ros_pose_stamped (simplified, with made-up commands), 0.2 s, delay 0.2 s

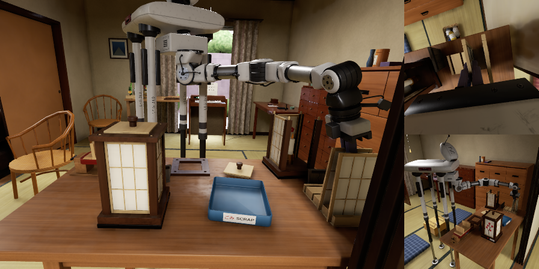R 947 128 176, 13 31 -94, 86 -50 -5, 5. Base. Camera 1209 -497 386, -83 49 -27, 50 86 3
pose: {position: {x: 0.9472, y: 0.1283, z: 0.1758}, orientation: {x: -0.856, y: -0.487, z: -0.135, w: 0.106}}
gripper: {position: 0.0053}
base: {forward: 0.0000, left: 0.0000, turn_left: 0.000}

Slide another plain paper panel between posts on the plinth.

pose: {position: {x: 0.9497, y: 0.1274, z: 0.2218}, orientation: {x: -0.856, y: -0.487, z: -0.135, w: 0.105}}
gripper: {position: 0.0029}
base: {forward: -0.0001, left: -0.0001, turn_left: 0.000}
